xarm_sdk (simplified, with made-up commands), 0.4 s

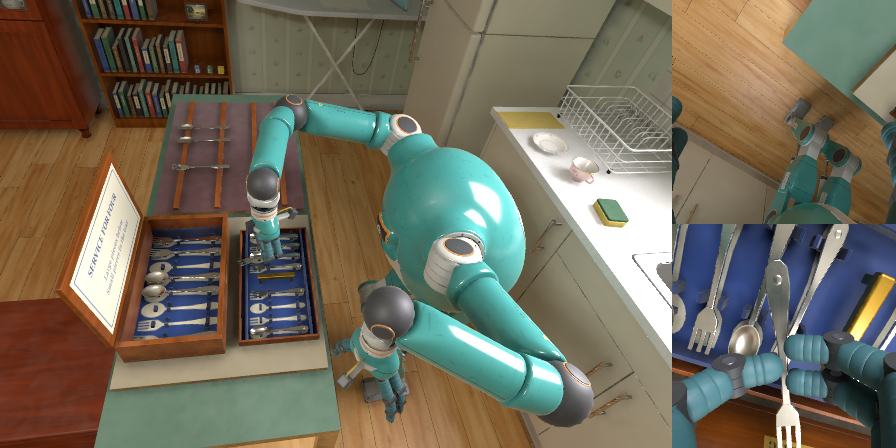R 486 49 75, 0 2 -100, -41 91 2, 0, tips 0 -9 130, 12 8 131, -12 8 130. L 319 440 186, -1 0 -100, 57 -82 -1, 126, tips 0 75 145, 12 -74 147, -12 -74 147. Base. Camera 485 718 914, -17 -66 -73, -98 14 10
right.set_servo_cartesian([486.1, 48.9, 74.5, 178.8, 0.4, -155.5])
right.set_gripper_position(2)
right.move_thumb(0.0, -9.3, 129.8)
right.move_index(11.5, 8.2, 131.3)
right.move_middle(-11.5, 8.1, 130.4)
left.set_servo_cartesian([318.9, 440.2, 186.1, -179.6, 0.4, 34.9])
left.set_gripper_position(850)
left.move_thumb(0.0, 75.1, 145.4)
left.move_index(11.5, -74.0, 146.6)
left.move_middle(-11.5, -74.0, 146.6)
base.move(0.0, 0.0, 0.0)

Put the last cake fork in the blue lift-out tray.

right.set_servo_cartesian([462.6, 148.7, 72.2, 179.7, 0.6, -175.6])
right.set_gripper_position(0)
right.move_thumb(0.0, -3.6, 126.4)
right.move_index(11.5, 3.2, 128.8)
right.move_middle(-11.5, 4.1, 128.2)
left.set_servo_cartesian([318.7, 440.1, 186.0, -179.7, 0.5, 34.9])
